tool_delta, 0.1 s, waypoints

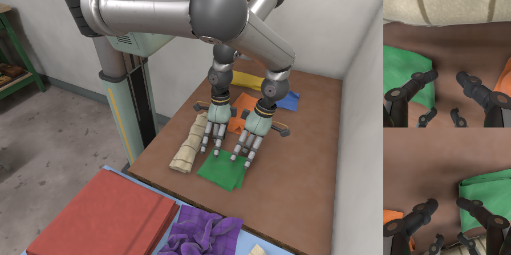R 179 594 508, -21 97 -10, -44 -18 -88, 25, tips 0 -22 145, 23 103 129, 0 21 147, -23 102 129. L 93 596 551, 6 98 -21, 45 16 88, 25, tips 0 22 145, 23 -102 129, 0 -20 147, -23 -103 129. Base. Camera 1429, -1 70 71, 100 2 0

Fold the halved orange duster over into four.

R497492479511500498501t500499500i500500500m500500500r500501500 L497507479490500502501t500500500i500500500m500500500r500500500 B500500500
